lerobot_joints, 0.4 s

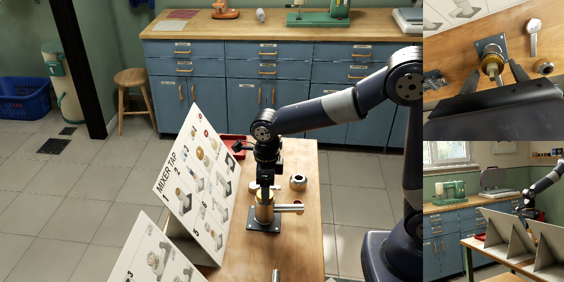R joints 19 24 92 0 66 168, 443 -130 915, -2 0 -100, -10 -99 0, 69. Torso joints 410. Camera 501 655 1649, 9 -81 -58, -100 -7 -6
{"j1.pos": 18.7, "j2.pos": 23.7, "j3.pos": 91.9, "j4.pos": -0.4, "j5.pos": 65.5, "j6.pos": 167.5, "grip.pos": 62, "t1.pos": 410.2}

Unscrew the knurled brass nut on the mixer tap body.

{"j1.pos": 18.5, "j2.pos": 24.6, "j3.pos": 93.2, "j4.pos": -0.3, "j5.pos": 62.9, "j6.pos": 167.7, "grip.pos": 62, "t1.pos": 410.2}
